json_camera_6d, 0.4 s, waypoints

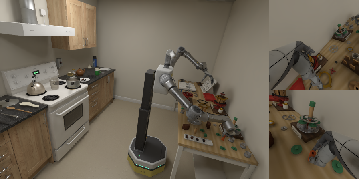R 892 463 1421, -17 73 66, 96 -2 26, 9, tips 15 31 134, 17 64 136, 7 48 75, -11 44 66. L 959 -101 1899, -9 92 37, -83 -28 48, 104, tips 9 10 133, 25 -112 135, 7 -113 135, -11 -113 131. Base. Camera 1772, 9 -92 -37
{"right": {"position": [0.892, 0.463, 1.421], "rotation": [-0.204, -0.679, 0.705, 0.965, -0.018, 0.262], "gripper": 0.009, "thumb": [0.015, 0.031, 0.134], "index": [0.017, 0.064, 0.136], "middle": [0.007, 0.048, 0.075], "ring": [-0.011, 0.044, 0.066]}, "left": {"position": [0.959, -0.101, 1.899], "rotation": [-0.547, 0.266, -0.794, -0.832, -0.278, 0.481], "gripper": 0.104, "thumb": [0.009, 0.010, 0.133], "index": [0.025, -0.112, 0.135], "middle": [0.007, -0.113, 0.135], "ring": [-0.011, -0.113, 0.131]}, "base": [0.000, 0.000, 0.000]}

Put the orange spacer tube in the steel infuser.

{"right": {"position": [0.859, 0.396, 1.461], "rotation": [-0.204, -0.679, 0.705, 0.965, -0.017, 0.263], "gripper": 0.000, "thumb": [0.016, 0.045, 0.130], "index": [0.019, 0.050, 0.131], "middle": [0.007, 0.048, 0.071], "ring": [-0.011, 0.045, 0.061]}, "left": {"position": [0.958, -0.101, 1.899], "rotation": [-0.547, 0.266, -0.794, -0.832, -0.278, 0.480], "gripper": 0.104, "thumb": [0.009, 0.010, 0.133], "index": [0.025, -0.112, 0.135], "middle": [0.007, -0.113, 0.135], "ring": [-0.011, -0.113, 0.131]}, "base": [0.000, 0.000, 0.000]}
